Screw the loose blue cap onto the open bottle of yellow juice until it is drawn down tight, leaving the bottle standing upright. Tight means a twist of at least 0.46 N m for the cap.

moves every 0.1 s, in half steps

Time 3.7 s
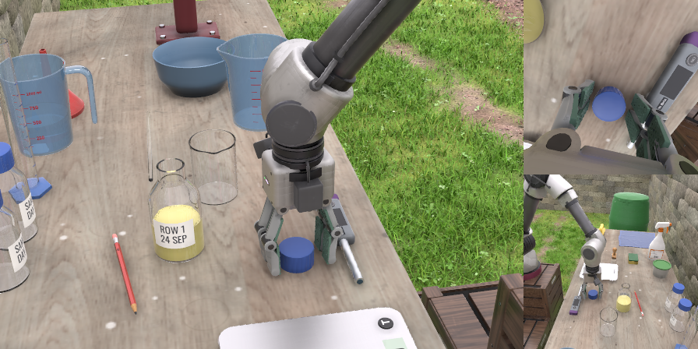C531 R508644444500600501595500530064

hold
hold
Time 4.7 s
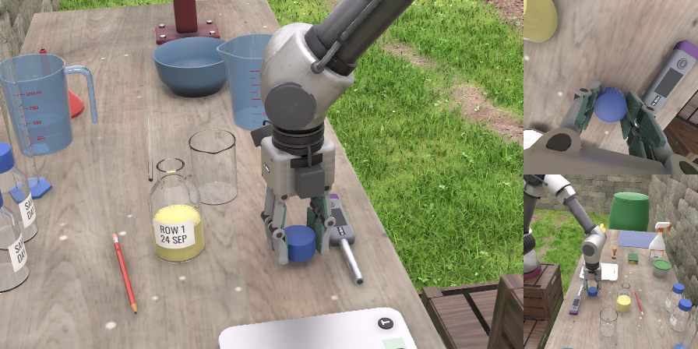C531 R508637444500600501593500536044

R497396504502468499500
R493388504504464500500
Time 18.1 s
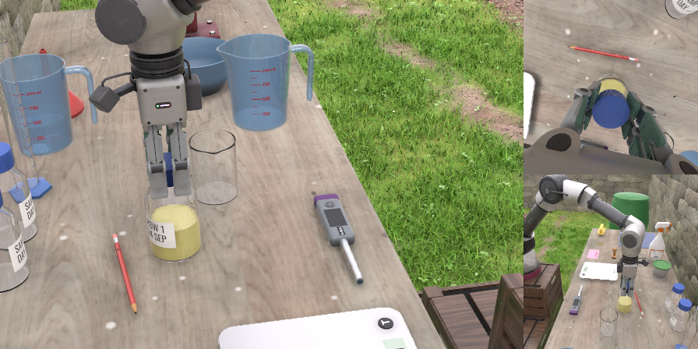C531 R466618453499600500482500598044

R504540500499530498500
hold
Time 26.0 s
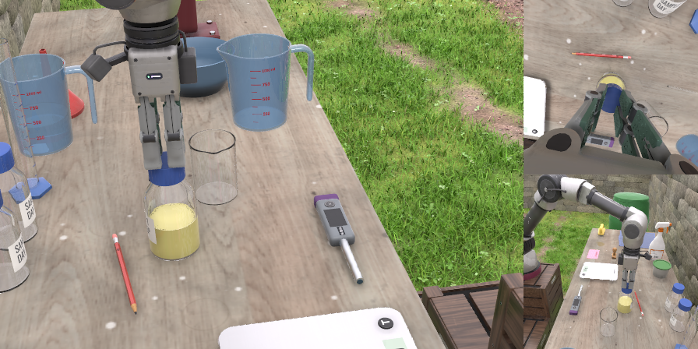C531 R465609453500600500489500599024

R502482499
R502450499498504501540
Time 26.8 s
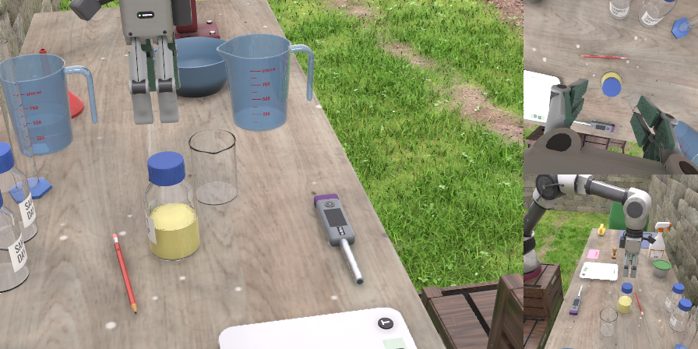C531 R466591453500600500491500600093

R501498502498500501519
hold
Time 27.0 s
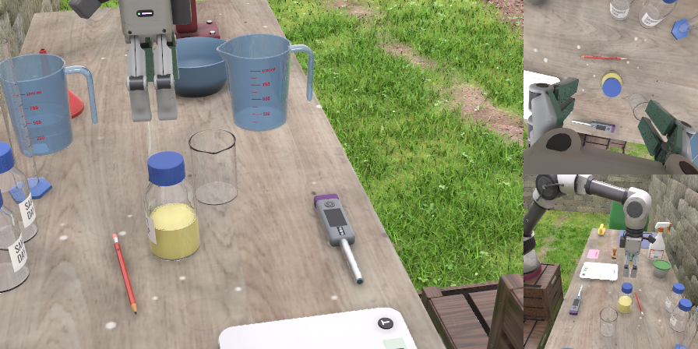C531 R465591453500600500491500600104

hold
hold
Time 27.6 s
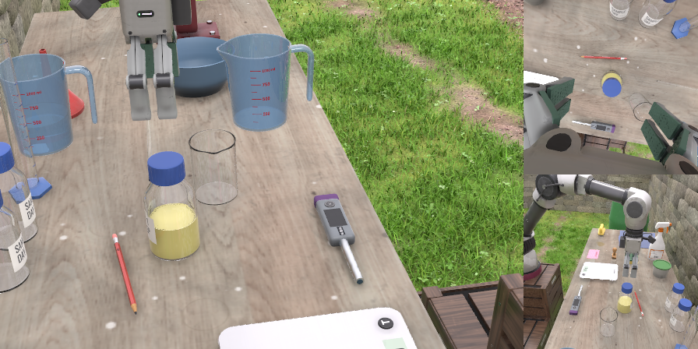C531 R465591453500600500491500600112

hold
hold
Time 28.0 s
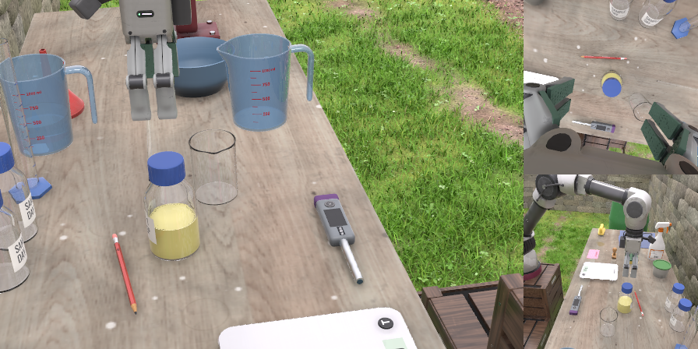C531 R465591453500600500491500600112

done
